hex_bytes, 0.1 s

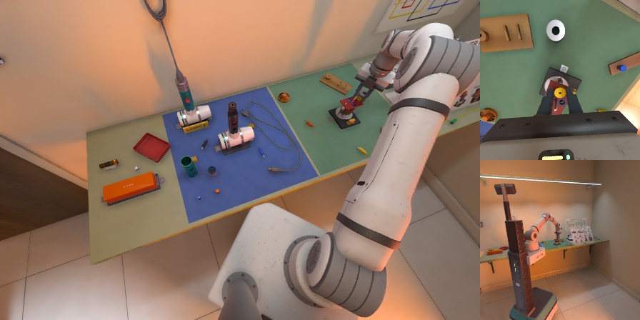R 496 628 615, 0 100 0, 75 0 -67, 25. Base. Head 28 63. Camera 739, 0 89 45, 100 0 0

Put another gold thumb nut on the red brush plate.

7D37E272E7FC822738C4F800800800800800
